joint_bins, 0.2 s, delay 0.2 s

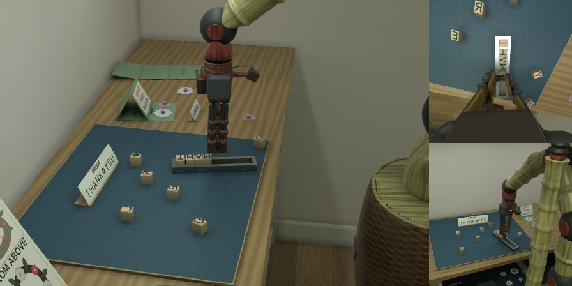R joints 1 4 27 98 0 50 -17, 548 -6 85, 1 0 -100, 28 -96 0, 23. Torso joints 120. Base. Camera 332 1352 811, 14 -87 -47, -99 -16 1

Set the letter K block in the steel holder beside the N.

128 128 128 128 128 128 129 36 128 128 128 128
